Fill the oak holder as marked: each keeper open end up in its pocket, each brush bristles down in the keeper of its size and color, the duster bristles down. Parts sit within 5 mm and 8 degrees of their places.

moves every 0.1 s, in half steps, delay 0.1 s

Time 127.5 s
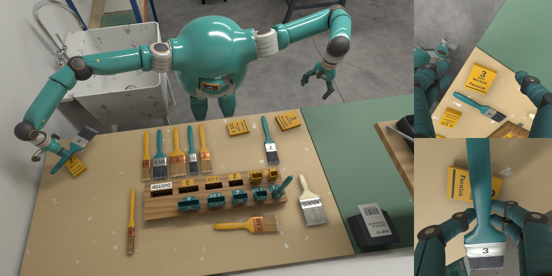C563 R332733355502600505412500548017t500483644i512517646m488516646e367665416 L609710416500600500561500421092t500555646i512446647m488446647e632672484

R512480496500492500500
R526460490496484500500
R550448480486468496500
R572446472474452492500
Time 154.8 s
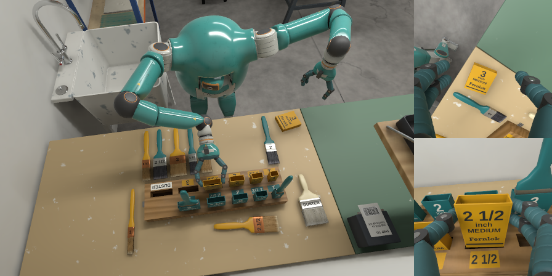C563 R493723318512534407401504489066t500459646i512543647m488542647e422665370 L609710416500600500561500421092t500555646i512446647m488446647e632672484

R504514510488500502500
R506520514486500504500
R504526514486500504500
R504528510490500502500
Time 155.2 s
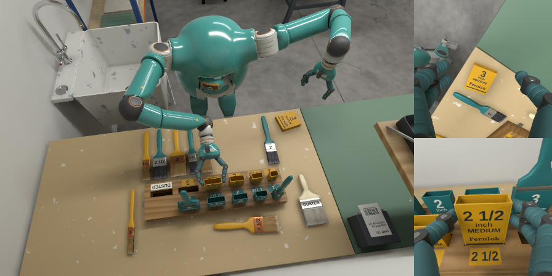C563 R493726320511527404401501489066t500459646i512543647m488542647e425669368 L609710416500600500561500421092t500555646i512446647m488446647e632672484

R502528506494500500500
R502522502496500500500
R500514500
R500508500
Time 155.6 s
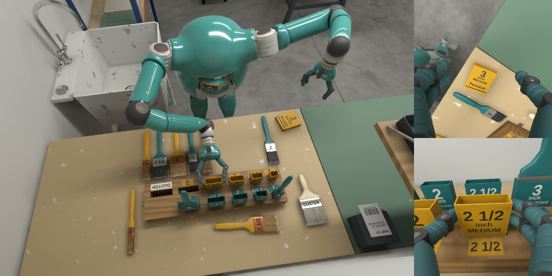C563 R494732321511521403401499489066t500459646i512543647m488542647e429675367 L609710416500600500561500421092t500555646i512446647m488446647e632672484

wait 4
Rt500503500i500498500m500497500
R500502502t500499500i500500501m500499500
R500500502t500498500i500502500m500502500
R500496504t500497500i500503500m500503500
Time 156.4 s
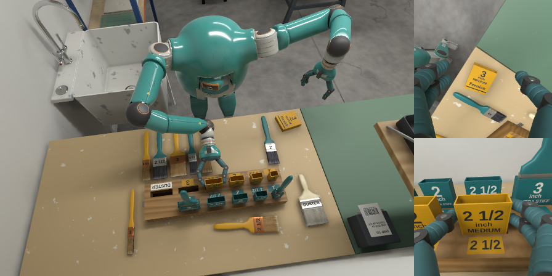C563 R494733321511521403401499489067t500458646i512543647m488542647e429676367 L609710416500600500561500421092t500555646i512446647m488446647e632672484

R500486510t500497500i500503500m500504500
R498476520i500502500
R496462532t500498500i500501500m500501500
R494452542502500498500t500504500i500496500m500496500
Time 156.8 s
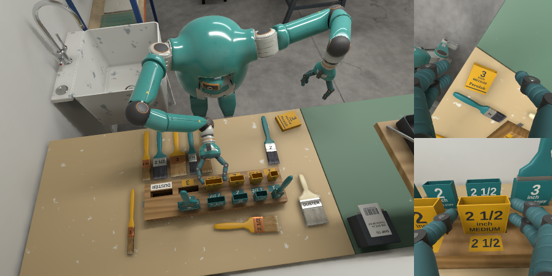C563 R494730324511521403401499489074t500455646i512546647m488546647e428674367 L609710416500600500561500421092t500555645i512446647m488446647e632672484

R490460540506504492500t500511500i500489500m500489500
R484476534514510482500t500511500i500488500m500488500
R474484526530522460500t500511500i500488500m500488500
R466488522542534440500i500488500m500488500
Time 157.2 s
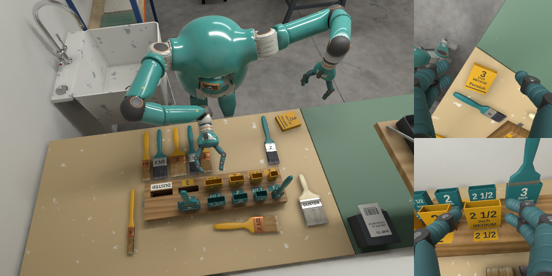C563 R491722332509526404401506492057t500463646i512537647m488538647e425669369 L609710416500600500561500421092t500555646i512446647m488446647e632672484

R460492520546544430500t500504499i500497499m500497499
R458494520548550428500t500504500i500497500m500497500
R454496520546556430500t500503499i500498499m500498499e438500522
R448498524544560432500t500505499i500495499m500495499e438498528
